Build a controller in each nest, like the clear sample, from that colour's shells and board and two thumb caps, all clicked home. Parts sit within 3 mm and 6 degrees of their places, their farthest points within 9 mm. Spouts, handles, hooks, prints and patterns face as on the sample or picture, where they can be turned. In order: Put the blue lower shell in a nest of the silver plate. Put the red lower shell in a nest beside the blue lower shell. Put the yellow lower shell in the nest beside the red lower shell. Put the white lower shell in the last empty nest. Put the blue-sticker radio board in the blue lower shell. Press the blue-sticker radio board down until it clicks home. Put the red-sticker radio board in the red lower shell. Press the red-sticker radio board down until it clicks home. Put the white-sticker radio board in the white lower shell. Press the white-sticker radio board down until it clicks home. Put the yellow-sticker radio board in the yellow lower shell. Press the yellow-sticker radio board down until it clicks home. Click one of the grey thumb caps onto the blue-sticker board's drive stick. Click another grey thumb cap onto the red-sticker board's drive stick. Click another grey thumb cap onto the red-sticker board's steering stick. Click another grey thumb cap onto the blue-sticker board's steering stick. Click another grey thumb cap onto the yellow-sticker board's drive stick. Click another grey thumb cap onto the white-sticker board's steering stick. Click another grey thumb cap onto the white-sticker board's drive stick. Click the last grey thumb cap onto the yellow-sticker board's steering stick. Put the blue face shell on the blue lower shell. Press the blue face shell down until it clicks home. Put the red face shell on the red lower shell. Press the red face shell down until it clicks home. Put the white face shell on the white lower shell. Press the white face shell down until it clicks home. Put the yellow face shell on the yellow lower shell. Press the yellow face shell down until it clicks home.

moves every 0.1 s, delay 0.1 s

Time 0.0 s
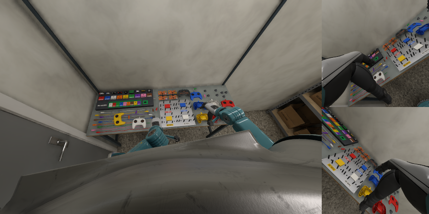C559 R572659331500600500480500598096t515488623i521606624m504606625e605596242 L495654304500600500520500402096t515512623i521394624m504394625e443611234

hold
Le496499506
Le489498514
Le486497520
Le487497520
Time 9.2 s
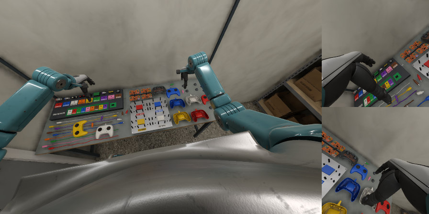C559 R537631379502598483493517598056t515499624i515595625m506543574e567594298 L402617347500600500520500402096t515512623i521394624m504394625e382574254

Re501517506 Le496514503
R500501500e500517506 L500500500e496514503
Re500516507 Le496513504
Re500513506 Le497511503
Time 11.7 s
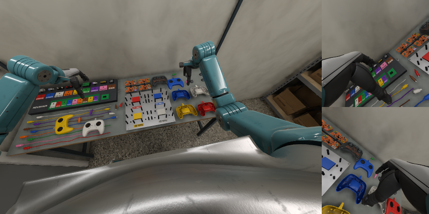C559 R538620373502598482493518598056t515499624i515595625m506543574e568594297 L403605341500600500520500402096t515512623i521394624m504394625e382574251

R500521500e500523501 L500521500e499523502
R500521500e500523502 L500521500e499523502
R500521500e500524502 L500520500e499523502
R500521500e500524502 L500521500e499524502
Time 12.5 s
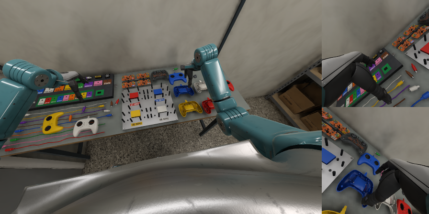C559 R539619368502598482493519598056t515499624i515595625m506543574e569596293 L404605336500600499520499402096t515512623i521394624m504394625e382576247

R500520500e500523502 L500520500e499524501
R500516500e500523503 L500516500e499523502
R500510500e500520504 L500511500e498520503
R500505500e499511503 Le500512501
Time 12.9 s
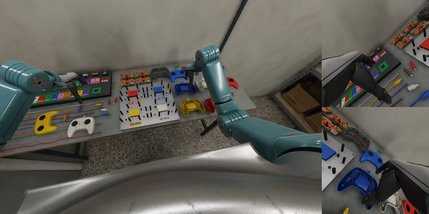C559 R540617365502598482493518598056t515499624i515595625m506543574e569597291 L405603333500600500520499402096t515512623i521394624m504394625e383577245

Re500503500
R500500500501500500500
L500502499500500500500
L500502500
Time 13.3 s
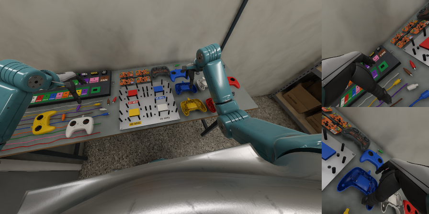C559 R540617364502598483493517598056t515499624i515595625m506543574e569597291 L405602332500600500520500402096t515512623i521394624m504394625e383577245

hold
R500504501
R500510502
R500516503
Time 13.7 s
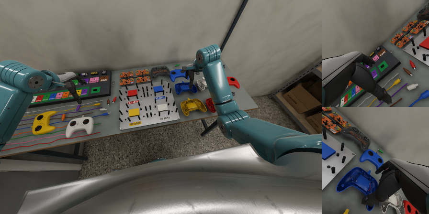C559 R540619365502598482493518598056t515499624i515595625m506543574e569597291 L404602332500600500520500402096t515512623i521394624m504394625e383578245

R500521503
R499521502
R499516501500500499500
R500509500
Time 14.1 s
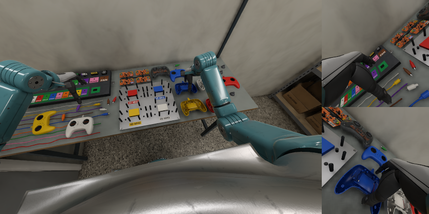C559 R540627366503598482493518598056t515499624i515595625m506543574e569599289 L405602332500600500520500402096t515512623i521394624m504394625e383578245

R500504499500500500500
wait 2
Rt500501500i500499500
Rt500506500i500494500
hold
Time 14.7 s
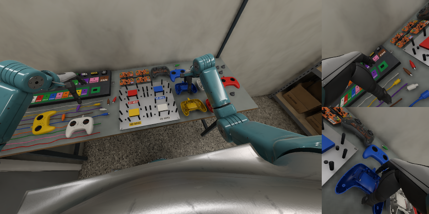C559 R540628366503598482493518598055t515499624i515594625m506543574e569599288 L405603332500600500520500402096t515512623i521394624m504394625e383578245

Rt500505500i500494500
Rt500505500i500494500
Rt500505500i500494500
Rt500505500i500494500
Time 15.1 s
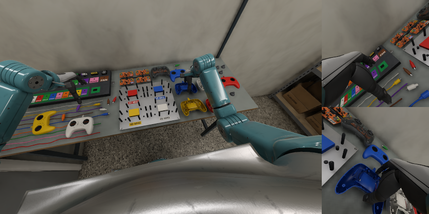C559 R540627366503598482493518598045t515505624i515587625m506543574e569599288 L405603332500600500520500402096t515512623i521394624m504394625e383578245

Rt500502500i500497500
Rt500506500i500494500m500500499
Rt501510500i501490500m500500497
Rt501511500i501489500
R500495500t501512500i501489500m500500497
R500488501m500500497
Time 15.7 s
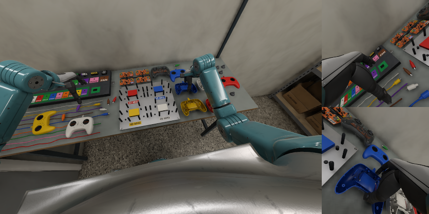C559 R540627366503598482493518598041t515508624i516584625m506544571e569599288 L405603332500600500520500402096t515512623i521394624m504394625e383578245

R500477501i500489499m500500497
R499466500m500500497
R491463499501499500500
R479467498502499500500m500500497
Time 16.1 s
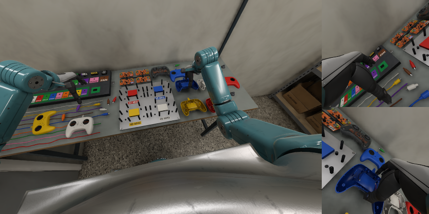C559 R539616366503598483493517598040t515508625i515583625m506544568e568596293 L405603332500600500520500402096t515512623i521394624m504394625e383578245

R464476497504498501500e488493510
R454484496506498501500t500511499m500500497e489494509
R448490495507497501500e492493510
R446494495507497501500e493490512
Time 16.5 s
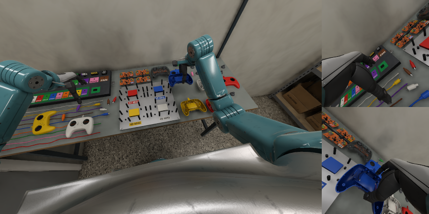C559 R526607365502599488490512599039t515509625i515582625m506544565e564594296 L404603332500600500520500402096t515512623i521394624m504394625e383578245

R448499495506498502500m500501499e495487514
R452504495505498502500e495486514
R465510496503498501500e498489511
R480514498502499501500e500496504
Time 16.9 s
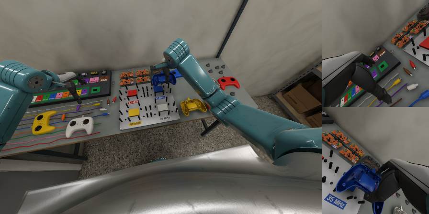C559 R504607362501600498486502599040t515509624i515582625m506544563e561588302 L405602332500600500520500402096t515512623i521394624m504394625e383578245

R492512499
R498506500
hold
hold
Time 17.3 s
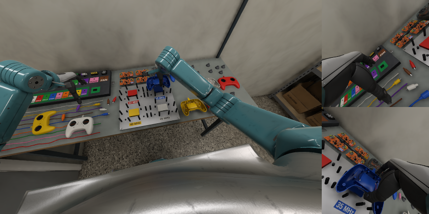C559 R498611362500600500486501599040t515509624i515582625m506545563e561588303 L405602332500600500520500402096t515512623i521394624m504394625e383578245

R501501500
R501504499500499502500
R501508498501498503500
R501514499501499503500
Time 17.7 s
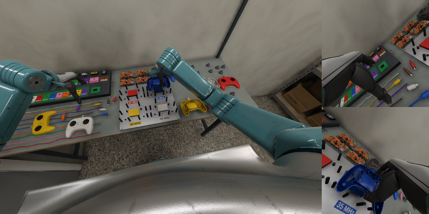C559 R498613362498600500484500599040t515509624i515582625m506545563e562589301 L405602332500600500520500402096t515512623i521394624m504394625e383578245

R501519499
R500519500
R500517500
R500513500t499510500
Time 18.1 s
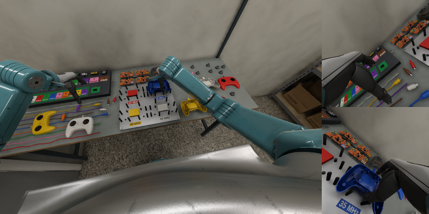C559 R498619362497600500484499599040t515509624i515582625m506545563e563591299 L405602332500600500520500402096t515512623i521394624m504394625e383578245

R500509500
hold
hold
hold
Rt500505500i501495500 L493498499
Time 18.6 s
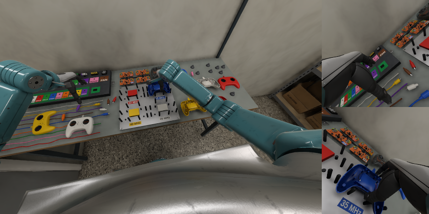C559 R498622362497600500484499599040t514509624i515582625m506545563e564592298 L405602332500600500520500402096t515512623i521394624m504394625e383578245

Rt500500499i500499500 L485495497
Rt500499500i500501500 L475493494
Rt500499500i500502500 L470491493
Rt500498500i500502500 L473492494501500500500
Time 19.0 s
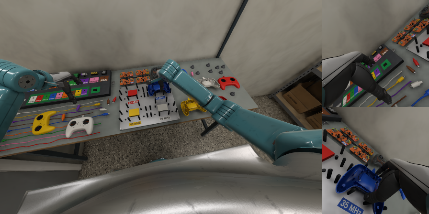C559 R498623362497600500484499599042t514507624i515584625m506545563e564592298 L397600331500600500520500402096t515512623i521394624m504394625e379574240

R500498500t500498500i500502500 L480494496
R500492500t500492500i500509500m500499504 L490497498
R501484500t500492500i500509500m500500506
R505476498499499500500m500500506
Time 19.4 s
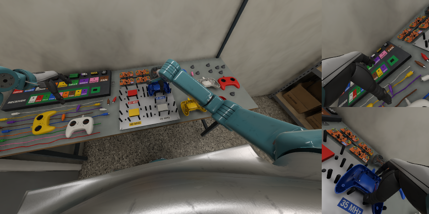C559 R499620361497600500484499599050t514502624i515590625m506544565e564592298 L390598329500600501520501402096t515512623i521394624m504394625e377572238

R512472497t500498500m500500506 L500500500
R525477493498500499500t501500500m500499505
R539485489498500499500e532497497
R546493487497499499500m500500502e541498491
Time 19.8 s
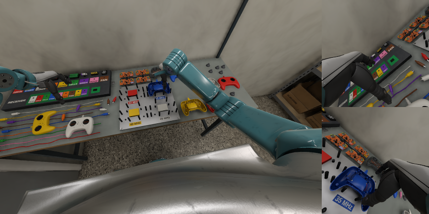C559 R506610359497600498484501599056t515498624i515594625m506543573e572590299 L390598329500600501520501402096t515512623i521394624m504394625e377572238

R549498486497499499500
R549500486496499498500
R549500486496499498500
R549500486496499499500
